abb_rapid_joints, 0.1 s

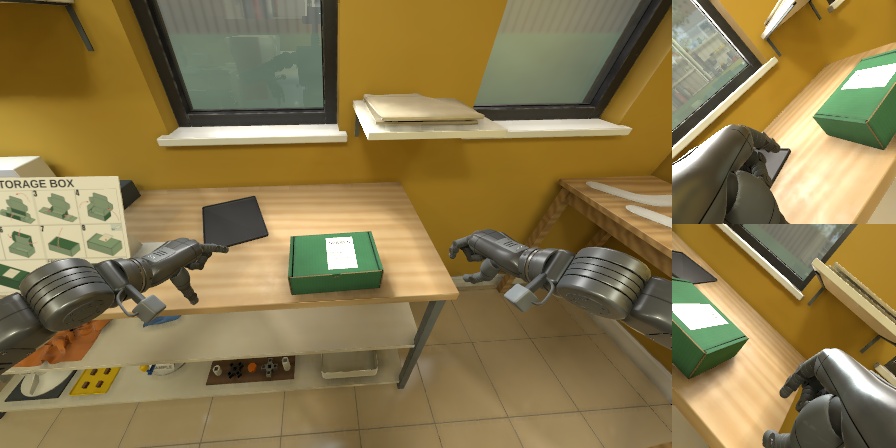R joints 44 79 -44 127 50 -39 37, 471 -267 954, 35 14 -93, 86 35 38, 23, tips 15 20 125, 15 73 126, 7 43 74, -10 41 66, -21 40 59. L joints 17 72 -15 128 51 -45 28, 461 272 940, 34 -14 -93, -86 34 -37, 72, tips 15 12 123, 15 -106 124, 6 -43 74, -10 -40 66, -22 -39 59. Torso joints 258. Base. Head 0 35. Camera 114 0 1358, 78 0 -63, 0 -100 0
T_ROB_R: MoveAbsJ [43.7,79.2,-43.9,127.3,50.2,-39.0,36.6], vmax, fine, tool0;
T_ROB_R: g_MoveTo 22.9;
T_ROB_R: Set_thumb [14.7,20.3,124.6];
T_ROB_R: Set_index [15.3,73.3,125.5];
T_ROB_R: Set_middle [6.6,43.2,73.8];
T_ROB_R: Set_ring [-10.0,40.7,65.6];
T_ROB_R: Set_little [-21.4,39.5,59.3];
T_ROB_L: MoveAbsJ [17.1,72.1,-15.1,128.4,51.3,-45.0,28.2], vmax, fine, tool0;
T_ROB_L: g_MoveTo 71.8;
T_ROB_L: Set_thumb [15.3,12.2,123.0];
T_ROB_L: Set_index [15.3,-105.7,123.5];
T_ROB_L: Set_middle [6.4,-43.4,74.1];
T_ROB_L: Set_ring [-10.1,-40.3,65.7];
T_ROB_L: Set_little [-21.6,-39.2,59.1];
Set_torso [257.9];
Set_base [0.0,0.0,0.0];
Set_head [0.1,35.1];

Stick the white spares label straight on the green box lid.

T_ROB_R: MoveAbsJ [43.5,79.2,-44.0,127.2,49.9,-38.9,36.6], vmax, fine, tool0;
T_ROB_R: g_MoveTo 22.6;
T_ROB_R: Set_thumb [14.5,20.3,124.7];
T_ROB_R: Set_index [14.7,73.7,125.7];
T_ROB_R: Set_middle [5.7,43.2,73.7];
T_ROB_R: Set_ring [-10.1,40.8,64.9];
T_ROB_R: Set_little [-21.1,39.5,59.3];
T_ROB_L: MoveAbsJ [16.7,72.5,-14.8,128.8,51.3,-44.9,28.5], vmax, fine, tool0;
T_ROB_L: Set_thumb [15.4,11.8,122.7];
T_ROB_L: Set_index [15.4,-105.2,123.7];
T_ROB_L: Set_middle [6.3,-43.7,73.4];
T_ROB_L: Set_ring [-10.1,-40.2,65.7];
T_ROB_L: Set_little [-21.4,-39.2,59.2];
